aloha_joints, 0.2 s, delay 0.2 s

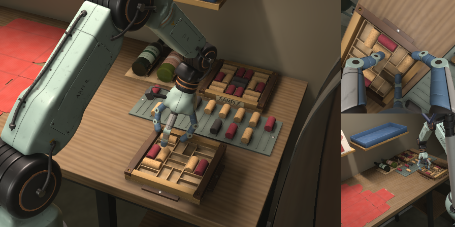R joints 25 39 93 9 60 -27, 418 -179 48, -24 21 -95, 97 -4 -26, 68, tips 0 -42 146, 36 21 147, -37 21 146. Torso joints 292. Base. Camera -543 -395 915, 76 17 -62, 24 -97 3
[0.439, 0.676, 1.626, 0.159, 1.055, -0.472, 0.48, 0.000, -0.042, 0.146, 0.036, 0.021, 0.147, -0.037, 0.021, 0.146, 0.292, 0.000, 0.000, 0.000]

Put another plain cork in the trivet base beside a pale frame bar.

[0.379, 0.734, 1.459, -0.033, 1.232, -0.564, 0.48, 0.000, -0.042, 0.147, 0.036, 0.022, 0.146, -0.036, 0.021, 0.146, 0.292, 0.000, 0.000, 0.000]
